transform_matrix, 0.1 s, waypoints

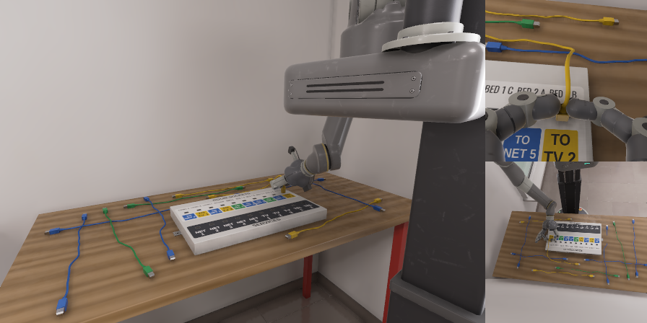R 509 -232 66, 80 -18 -57, -19 -98 4, 5, tips 0 -18 158, 30 101 173, 0 10 156, -30 105 172. Base. Camera -185 521 404, 76 -61 -23, -63 -78 -1
matrix: 0.562 -0.194 0.804 0.509 -0.079 -0.980 -0.181 -0.232 0.823 0.038 -0.566 0.066; gripper: 0.005; thumb: 0.000 -0.018 0.158; index: 0.030 0.101 0.173; middle: 0.000 0.010 0.156; ring: -0.030 0.105 0.172
base: 0.000 0.000 0.000

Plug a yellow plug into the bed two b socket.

matrix: 0.568 -0.205 0.797 0.508 -0.086 -0.978 -0.190 -0.232 0.819 0.039 -0.573 0.055; gripper: 0.000; thumb: 0.000 -0.008 0.153; index: 0.030 0.097 0.175; middle: 0.000 -0.001 0.153; ring: -0.030 0.109 0.169
base: 0.001 0.000 0.001
